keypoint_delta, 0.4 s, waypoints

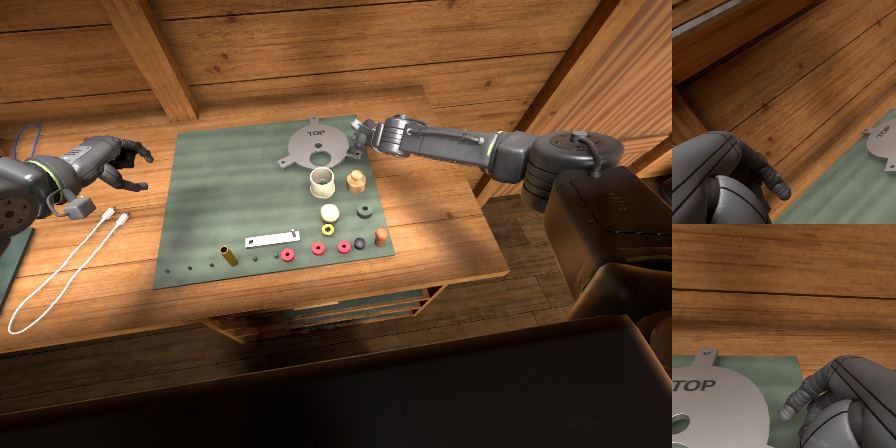R 44 563 569, -55 82 15, 27 0 96, 26, tips 12 13 104, 13 66 106, 6 37 62, -8 34 55, -18 33 50. L -330 391 330, 22 91 34, -11 37 -92, 22, tips 13 -15 104, 13 -62 105, 5 -37 62, -9 -33 55, -18 -33 50. Base. Camera 1445, 0 87 50, 100 0 0

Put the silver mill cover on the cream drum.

R503507501498500497501500506t500500500i500500500m500500500l500500499 L585571611554485488517496497t499502500i499497500m500500500r500500500l500500500 B500500500
